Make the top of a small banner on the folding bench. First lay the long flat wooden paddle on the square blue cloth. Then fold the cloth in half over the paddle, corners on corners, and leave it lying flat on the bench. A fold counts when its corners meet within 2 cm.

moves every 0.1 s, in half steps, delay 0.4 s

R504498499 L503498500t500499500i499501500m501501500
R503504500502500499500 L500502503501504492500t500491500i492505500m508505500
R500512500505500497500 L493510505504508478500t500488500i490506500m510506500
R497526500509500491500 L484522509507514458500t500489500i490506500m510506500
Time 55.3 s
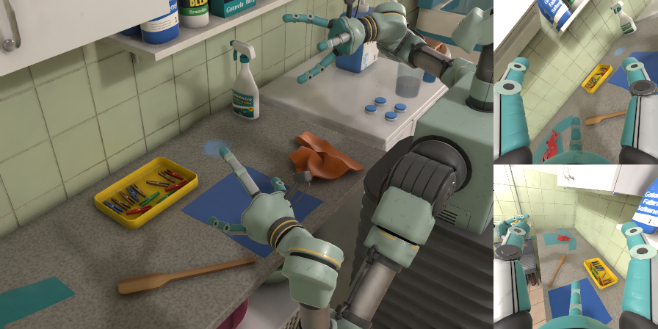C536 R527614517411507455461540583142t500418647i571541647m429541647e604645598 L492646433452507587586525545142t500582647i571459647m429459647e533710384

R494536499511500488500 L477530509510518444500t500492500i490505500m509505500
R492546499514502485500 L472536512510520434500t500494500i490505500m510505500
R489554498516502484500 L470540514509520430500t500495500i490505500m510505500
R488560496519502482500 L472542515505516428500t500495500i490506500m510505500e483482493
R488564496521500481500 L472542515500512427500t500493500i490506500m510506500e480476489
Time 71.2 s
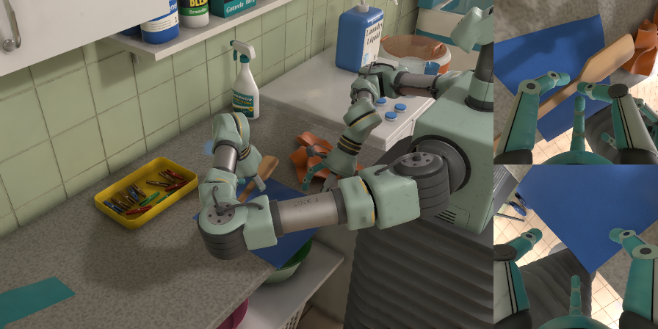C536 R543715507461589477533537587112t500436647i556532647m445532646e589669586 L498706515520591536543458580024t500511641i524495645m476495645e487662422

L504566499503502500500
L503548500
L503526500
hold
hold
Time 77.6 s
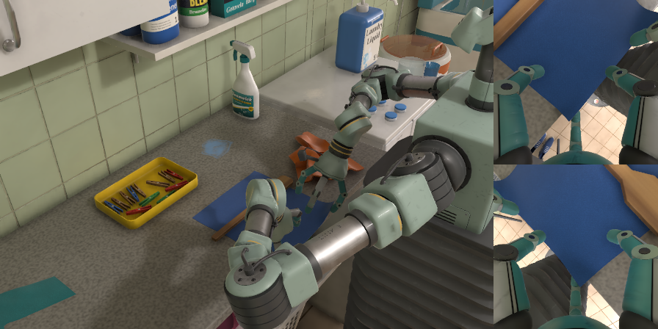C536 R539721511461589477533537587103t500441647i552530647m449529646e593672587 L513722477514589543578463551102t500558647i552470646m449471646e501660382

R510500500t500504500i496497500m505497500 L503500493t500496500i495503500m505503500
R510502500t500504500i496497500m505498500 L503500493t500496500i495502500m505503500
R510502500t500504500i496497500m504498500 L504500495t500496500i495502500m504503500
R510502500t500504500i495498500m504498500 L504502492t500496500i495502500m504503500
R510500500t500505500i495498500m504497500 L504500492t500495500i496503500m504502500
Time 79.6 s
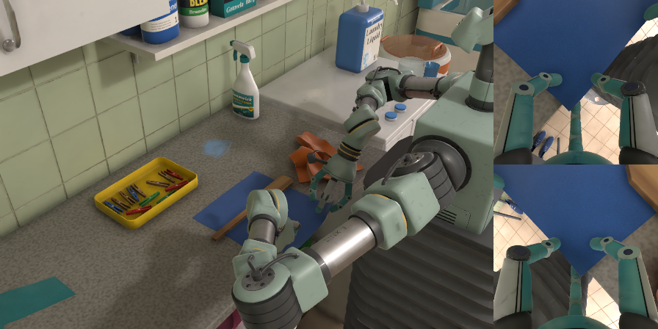C536 R545724511461589477533537587050t500465647i529516647m473516646e596674589 L514724471514589542578463550050t500535647i528484646m473484646e505658377

R510500500t500505500i496497500m504498500 L503500493t500495500i496502500m503502500
R510500500t500505500i496497500m504497500 L503500493t500495500i496502500m503502500
R510500500t500505500i495498500m504497500 L503500493t500495500i496502500m503502500
R510502500t500505500i495498500m504497500 L503500493t500495500i496502500m503502500
R508502501t500505500i495498500m504498500 L504500492t500495500i496503500m503502500
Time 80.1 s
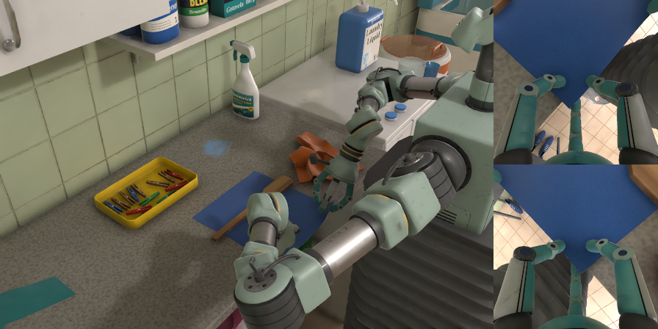C536 R546725512461589477533537587037t500473647i523513647m478513646e597675589 L514725469514589542578463551037t500527647i523487646m477487646e505657376

R508502501t500505500i496497500m504498500 L505500494t500495500i496503500m504502500
R510500500t500505500i496497500m504498500 L505500494t500495500i496503500
R511500502t500505500i496497500m504498500 L503500493t500495500i496502500m504502500
R511500502t500505500i495497500m504498500 L503500493t500495500i496502500m504502500
R511500502t500505500i495497500m504497500 L503500493t500495500i495502500
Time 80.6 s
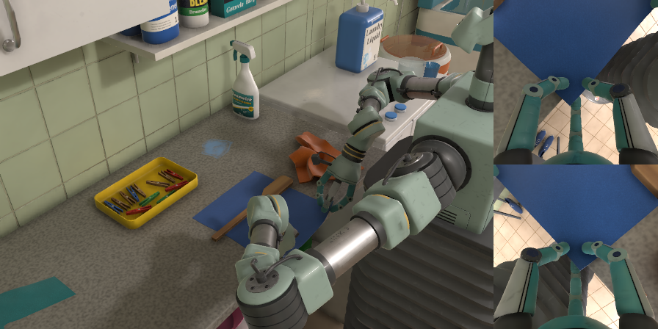C536 R548725512461589477533537587022t500481647i516510647m484509647e598675590 L514725468514589542578463551025t500519647i517490647m481489646e506657374

R510500500t500505500i495497500m504497500 L504500495t500495500i495502500m504502500
Rt500505500i495497500m504497500 L504500495t500495500i495503500m504502500
R506500501t500505500i495497500m505497500 Lt500495500i495503500m504502500
Rt500506499i494497499m506497499 Lt500495500i495503500m504502500
Rt500506500i493497499m507496499 Lt500494500i494503500m505503500
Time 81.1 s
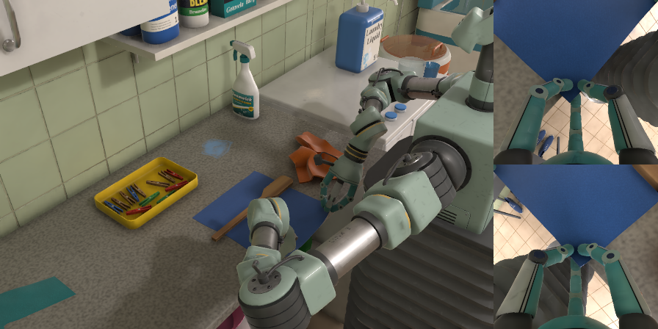C536 R549726512461589477533537587008t500488647i510506647m489506647e599676590 L514726466514589542578463551011t500512647i511493647m486492646e507656373

Rt500507499i492497499m503498498 Lt500493499i494503499m506504499
Rt500507499 Lt500493498i492504498m508504498
Rt500508496i490496495m512493494 Lt500490494i487507492m514508492
Rt500514492i483490488m520488489 Lt500479487i473515480m528516481
Rt500519488i476486481m526484483 Lt500470478i463521465m538522466
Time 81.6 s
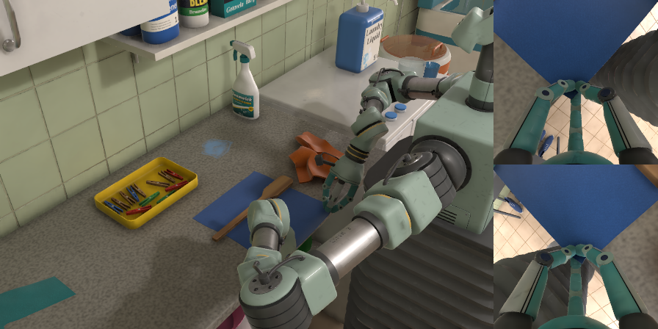C536 R550726512461589477533537587002t500493648i507502648m490506649e600676590 L514726466514589543578463551004t500507648i508496649m487493649e508656373

Ri476487482m526485483 Lt500469477i462521463m538522465
hold
Rm525485483
hold
hold
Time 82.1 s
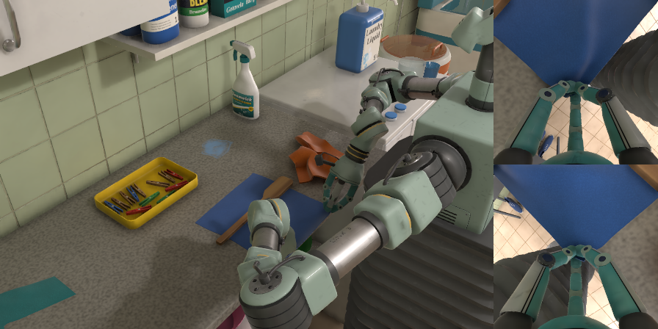C536 R550726512461589477533537587000t500494648i505503649m491506649e600676590 L514726466515589543578463551000t500504647i506497648m491494648e508655373

R488480511501504502500 L486480512500494503500
R471462525503508500500 L471462525500486503500
R453442538506512501500 L453442541499480506500
R445436546506514498500 L446432548497476507500i463522463
R440430547507514500500 L442426553496474508500e463500548
R440428550509514499500 L440426554496474508500m535522466e459494553
R438432551509516499500 L439432555496472508500e458496562
R433442555509518499500 L436442558496470508500
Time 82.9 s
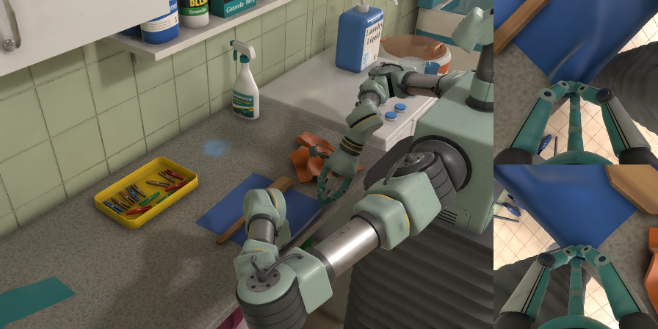C536 R545720516460589480537536586000t500494648i505503649m492506649e598672591 L509720470510590543575465557000t500503647i506496648m492494648e506656375

R429460555510518500500 L432460560496468508500
R427480556510520500500 L431480561497466510500
R430504557510520500500 L432504563497466510500
R433522555510520500500 L435522561495466511500
R436536552510518500500 L438536558495468511500
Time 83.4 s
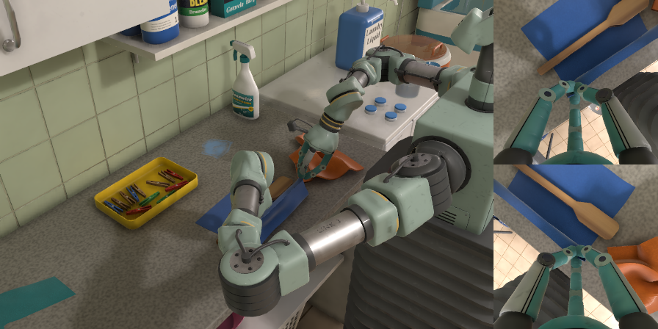C536 R531707527460591490547530583000t500495648i505503649m492506649e594659591 L495707481496591541563470572000t500503647i506496648m492494647e498655386

R440542550510518500500 L440544554495468511500
R446544545510516500500 L446542548497472510500t500471478
R455538537507514500500 L454538540497476507500
R473524524506510501500 L471522525499484506500
R489510512
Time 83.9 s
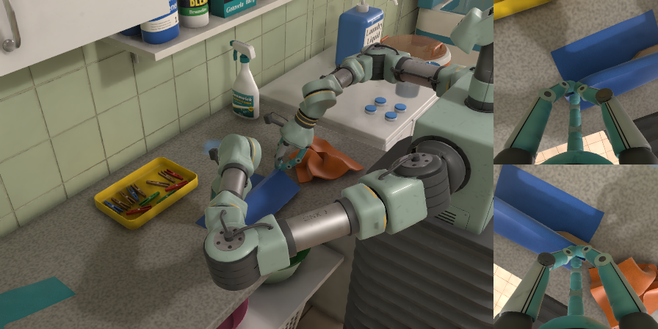C536 R515710539459591502559524577000t500495648i505503649m492505649e589656588 L480710494482592535546476586000t500503646i506496648m492494647e491659402

L500500503
hold
hold
hold
hold
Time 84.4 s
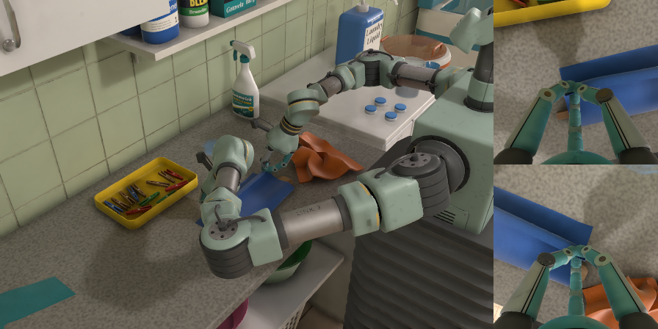C536 R508716545460591509565521573000t500495648i505503649m492505649e585659585 L471716500474591531535479591000t500503646i506496648m492493647e489663412

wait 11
R492508506500494500500 L497508502498494501500
R481518511500490500500 L491518504498488501500
R475528513500488500500 L488530504498486501500
R476532512500490500500 L488532501500490500500
R481532508e496532488 L494532499
